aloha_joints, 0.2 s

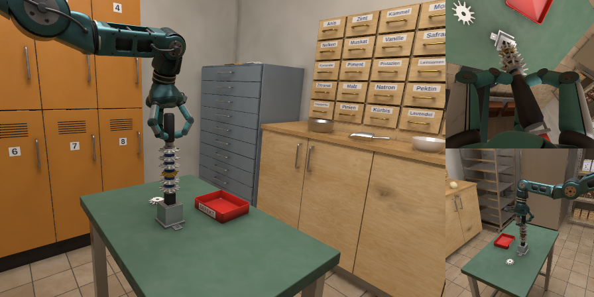R joints -1 52 40 23 -91 93, 638 9 242, 0 -29 -96, -3 -96 29, 24, tips 0 -22 135, 16 9 134, -17 10 135. Torso joints 812. Base. Camera 323 -637 391, 59 77 -23, 80 -60 4
[-0.015, 0.916, 0.702, 0.402, -1.591, 1.623, 0.16, 0.000, -0.022, 0.135, 0.016, 0.009, 0.134, -0.017, 0.010, 0.135, 0.812, 0.000, 0.000, 0.000]

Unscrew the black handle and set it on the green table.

[-0.017, 0.944, 0.643, 0.352, -1.765, 1.118, 0.06, 0.000, -0.009, 0.126, 0.002, 0.000, 0.123, -0.001, 0.000, 0.122, 0.812, 0.000, 0.000, -0.001]
